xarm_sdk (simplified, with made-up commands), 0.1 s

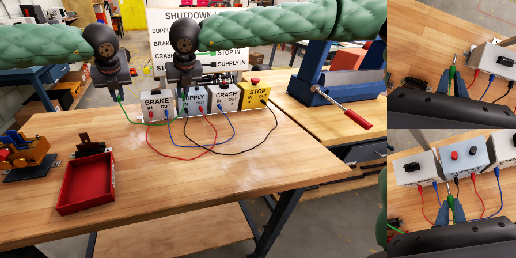R 729 -176 162, 34 -2 -94, -9 -100 -1, 13. L 792 46 151, 35 1 -94, 2 -100 -1, 13. Camera 147 -28 441, 77 -25 -59, -31 -95 0
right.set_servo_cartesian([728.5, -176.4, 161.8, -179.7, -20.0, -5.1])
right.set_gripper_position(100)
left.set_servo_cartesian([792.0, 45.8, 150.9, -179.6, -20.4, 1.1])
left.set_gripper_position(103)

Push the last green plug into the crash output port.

right.set_servo_cartesian([723.7, -232.7, 157.9, -179.9, -20.0, -5.1])
right.set_gripper_position(1)
left.set_servo_cartesian([766.3, -0.3, 160.4, -180.0, -20.1, 0.2])
left.set_gripper_position(0)
